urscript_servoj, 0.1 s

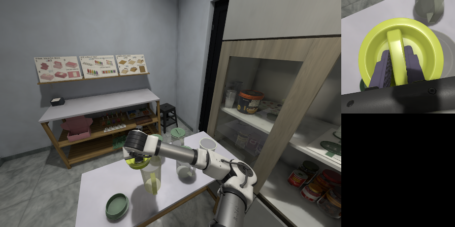R joints 27 80 -75 130 -119 93 63, 639 280 1007, 46 31 -83, 55 -84 -1, 21. Torso joints 653. Base. Head 14 29. Camera 258 22 1472, 85 22 -48, 25 -97 0
servoj([0.4687, 1.3996, -1.3072, 2.2694, -2.0795, 1.6307, 1.1040])
rq_move(207)
set_torso([0.653])
set_base([0.000, 0.000, 0.0000])
set_head([0.2506, 0.4988])

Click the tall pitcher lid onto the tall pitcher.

servoj([0.5113, 1.3927, -1.3209, 2.2859, -2.0896, 1.6355, 1.1040])
rq_move(255)
